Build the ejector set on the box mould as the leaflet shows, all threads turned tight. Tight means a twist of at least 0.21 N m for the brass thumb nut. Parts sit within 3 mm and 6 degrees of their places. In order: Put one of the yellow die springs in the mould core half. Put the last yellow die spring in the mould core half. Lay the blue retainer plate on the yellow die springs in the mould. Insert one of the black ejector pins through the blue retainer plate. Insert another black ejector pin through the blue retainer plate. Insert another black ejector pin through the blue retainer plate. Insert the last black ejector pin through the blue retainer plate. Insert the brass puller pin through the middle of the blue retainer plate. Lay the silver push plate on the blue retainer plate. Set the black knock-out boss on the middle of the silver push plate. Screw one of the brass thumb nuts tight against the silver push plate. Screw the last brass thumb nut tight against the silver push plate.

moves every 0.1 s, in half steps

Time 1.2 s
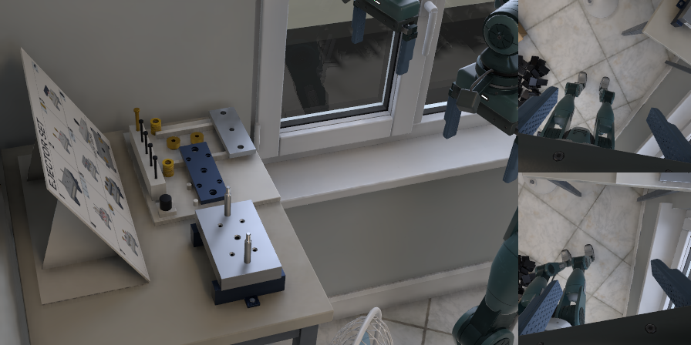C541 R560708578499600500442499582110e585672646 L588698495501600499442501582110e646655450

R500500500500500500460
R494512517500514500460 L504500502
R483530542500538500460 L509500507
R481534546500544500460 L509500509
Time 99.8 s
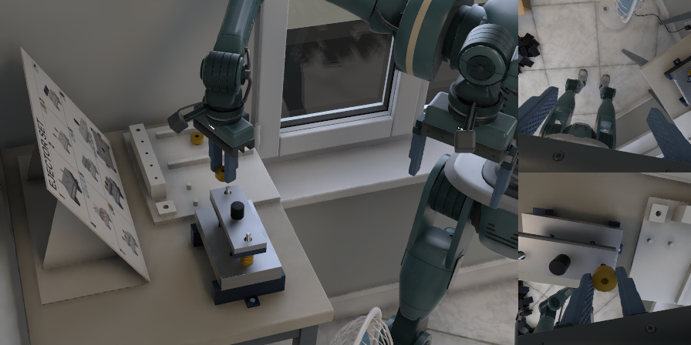C541 R493748539500600501432500574028e511678612 L576698477501600500415501552110e645654452

R520478444498470502500e482666466
R515480451500474502500e488634448
R517480452500474502500e489590436
R525478440500468500500e488566426
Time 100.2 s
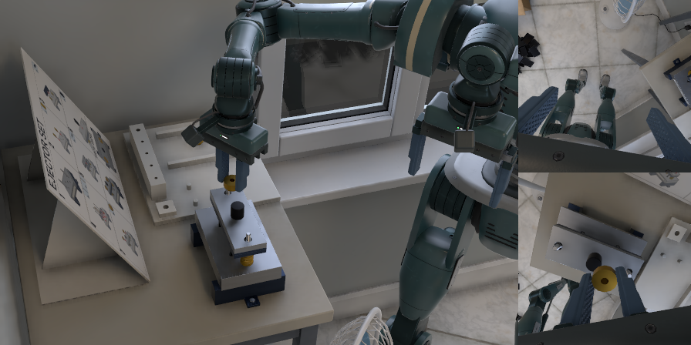C541 R497744529499600500419500559028e507707603 L576698477501600500415501552110e645654452

R533474423500456500500e482540409
R533492417500454500500e481516413
R528524431500462500500e489504438
R517538454500476500500e495502471
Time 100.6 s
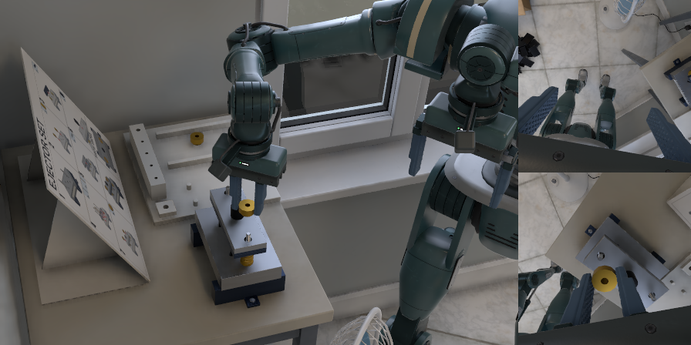C541 R503746513500600501405500532028e504712585 L576698477501600500415501552110e645654452

R506534483498490500500e499496494
R502520498498498500500e499496506
R500508502e499496506
hold
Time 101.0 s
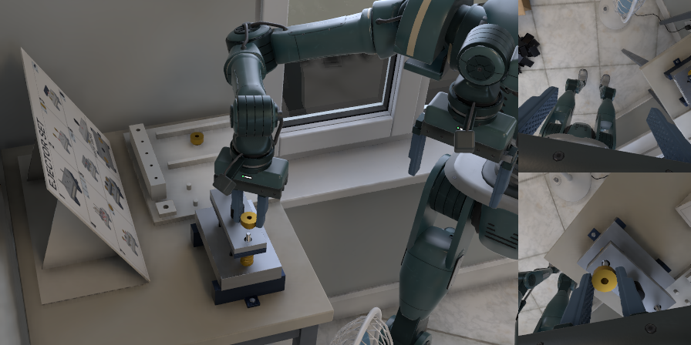C541 R504749512500600500404500529028e504712585 L576698477501600500415501552110e645654452

hold
R500500500
R500508502
R500516504e499494508
R500518504e499490510
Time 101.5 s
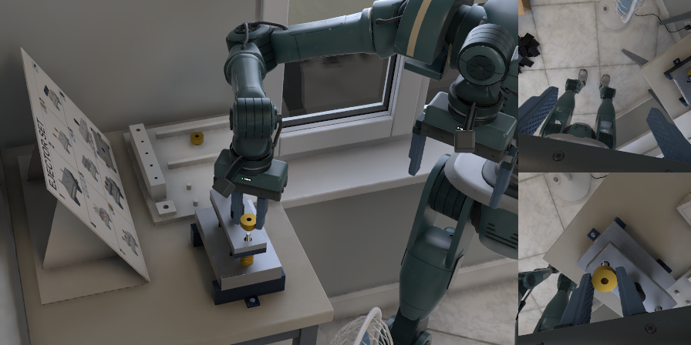C541 R504751512500600500404500529028e504711586 L576698477501600500415501552110e645654452

R500518502e499492506
R502520500
R500518500
R500518500
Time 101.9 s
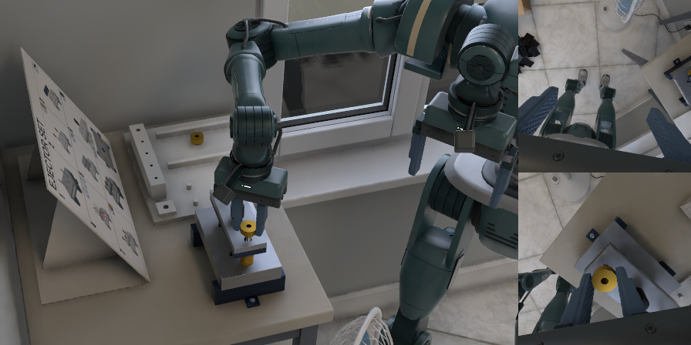C541 R504755512499600500404500529028e504711587 L576698477501600500415501552110e645653452

R500516500
R500510500
hold
hold
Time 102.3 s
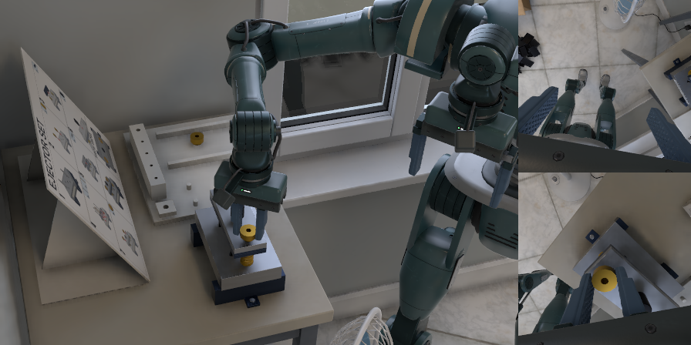C541 R504757512500600500404500529028e504711587 L576698477501600500415501552110e645653452

R502502500500546500500
R502502500500590500500
R502502500500608500500
R502502498500610498500
